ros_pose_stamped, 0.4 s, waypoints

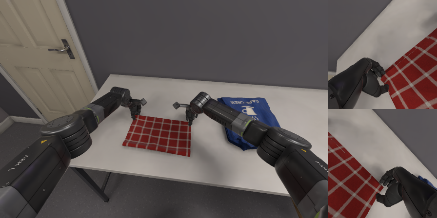R 606 -171 854, -14 0 -99, 99 -4 -14, 31, tips 15 24 124, 21 70 125, 4 70 125, -12 71 121, -28 73 109. L 665 125 852, -13 5 -99, -94 31 14, 30, tips 15 -24 125, 21 -70 125, 4 -70 125, -12 -70 122, -28 -72 110. Base. Head -3 45. Camera 76 -5 1485, 71 -4 -71, -5 -100 0
right_pose: {position: {x: 0.6065, y: -0.1711, z: 0.8536}, orientation: {x: -0.718, y: -0.692, z: 0.050, w: 0.051}}
right_gripper: {position: 0.0315}
right_thumb: {thumb_x: 0.0147, thumb_y: 0.0237, thumb_z: 0.1241}
right_index: {index_x: 0.0209, index_y: 0.0702, index_z: 0.1250}
right_middle: {middle_x: 0.0040, middle_y: 0.0702, middle_z: 0.1252}
right_ring: {ring_x: -0.0123, ring_y: 0.0708, ring_z: 0.1215}
right_little: {little_x: -0.0277, little_y: 0.0727, little_z: 0.1095}
left_pose: {position: {x: 0.6654, y: 0.1247, z: 0.8518}, orientation: {x: 0.584, y: -0.808, z: -0.060, w: 0.040}}
left_gripper: {position: 0.0302}
left_thumb: {thumb_x: 0.0146, thumb_y: -0.0244, thumb_z: 0.1246}
left_index: {index_x: 0.0211, index_y: -0.0696, index_z: 0.1253}
left_middle: {middle_x: 0.0042, middle_y: -0.0696, middle_z: 0.1251}
left_ring: {ring_x: -0.0123, ring_y: -0.0702, ring_z: 0.1218}
left_little: {little_x: -0.0275, little_y: -0.0722, little_z: 0.1096}
base: {forward: 0.0000, left: 0.0000, turn_left: 0.000}
head: {pan: -0.051, tilt: 0.780}

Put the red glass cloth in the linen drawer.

right_pose: {position: {x: 0.6053, y: -0.1944, z: 0.8607}, orientation: {x: -0.719, y: -0.694, z: 0.031, w: 0.032}}
right_gripper: {position: 0.0387}
right_thumb: {thumb_x: 0.0147, thumb_y: 0.0207, thumb_z: 0.1241}
right_index: {index_x: 0.0209, index_y: 0.0738, index_z: 0.1250}
right_middle: {middle_x: 0.0040, middle_y: 0.0737, middle_z: 0.1253}
right_ring: {ring_x: -0.0123, ring_y: 0.0745, ring_z: 0.1215}
right_little: {little_x: -0.0277, little_y: 0.0764, little_z: 0.1095}
left_pose: {position: {x: 0.6721, y: 0.1457, z: 0.8591}, orientation: {x: 0.585, y: -0.810, z: -0.037, w: 0.027}}
left_gripper: {position: 0.0377}
left_thumb: {thumb_x: 0.0146, thumb_y: -0.0199, thumb_z: 0.1246}
left_index: {index_x: 0.0211, index_y: -0.0745, index_z: 0.1253}
left_middle: {middle_x: 0.0042, middle_y: -0.0731, middle_z: 0.1251}
left_ring: {ring_x: -0.0124, ring_y: -0.0737, ring_z: 0.1218}
left_little: {little_x: -0.0275, little_y: -0.0758, little_z: 0.1096}
